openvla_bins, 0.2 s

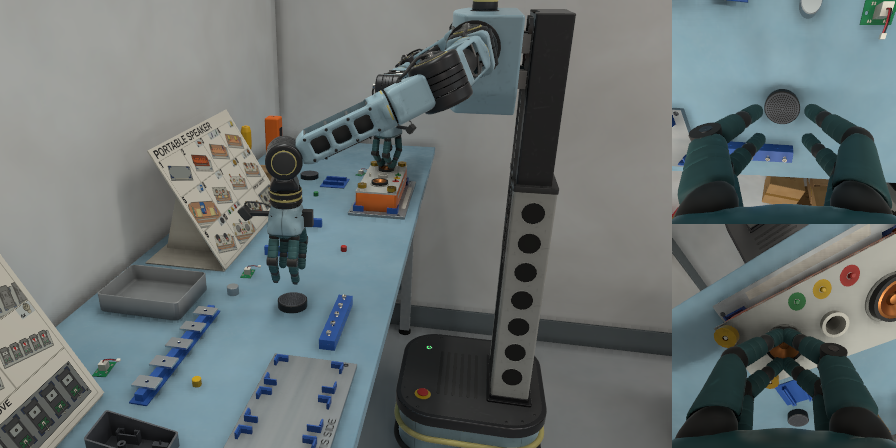R 149 -180 1745, 1 92 39, -62 31 -72, 0, tips 18 -5 131, 19 4 131, -19 4 131, -19 -6 131. L -90 86 1140, 1 92 39, 15 -38 91, 42, tips 19 29 131, 19 -30 131, -19 -29 131, -19 29 131. Base. Camera 597, -1 -92 -39

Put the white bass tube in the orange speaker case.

121 111 126 128 128 128 0 128 110 134 128 149 138 128 148 137 128 109 136 130 147 135 128 126 127 148 127 138 128 128 119 129 128 118 128 128 138 128 128 128 128
